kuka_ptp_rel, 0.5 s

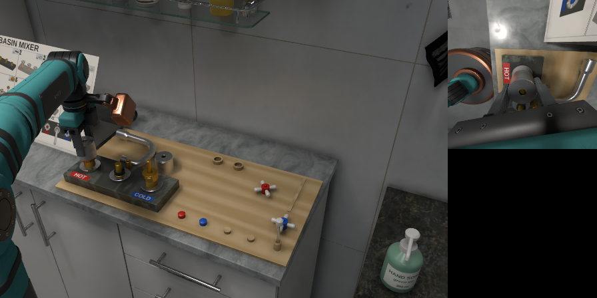R joints -14 -6 106 0 79 103, 576 132 109, 0 0 -100, 100 3 0, 49. Base. Camera -285 -425 779, 80 17 -58, 20 -98 -1

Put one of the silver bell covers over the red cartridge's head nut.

PTP_REL {A1 0.01, A2 0.28, A3 2.53, A4 0.00, A5 -2.82, A6 -0.02}
GRIP(39.1)
